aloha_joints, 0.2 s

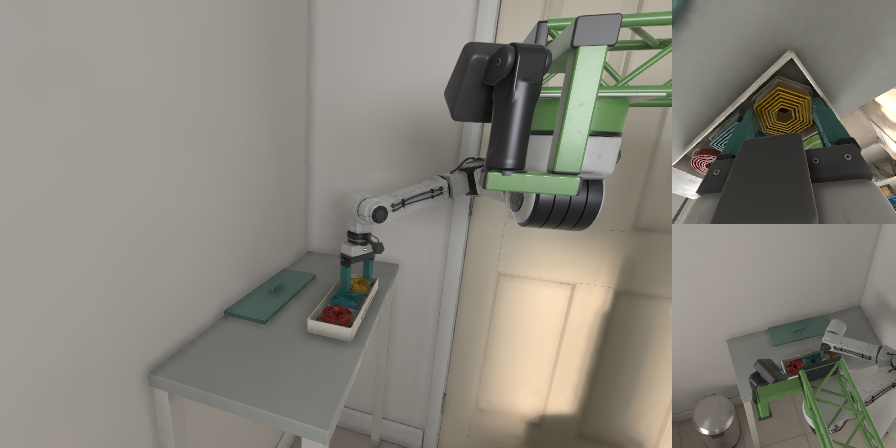R joints 82 90 -107 124 80 -76 73, 717 -218 34, 0 0 -100, -50 -87 0, 77. Torso joints 355. Camera 509 640 434, 30 -92 -25, -95 -32 4
[1.432, 1.575, -1.872, 2.168, 1.404, -1.318, 1.279, 0.82, 0.355]

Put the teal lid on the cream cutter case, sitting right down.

[1.433, 1.579, -1.865, 2.170, 1.411, -1.322, 1.278, 0.82, 0.355]
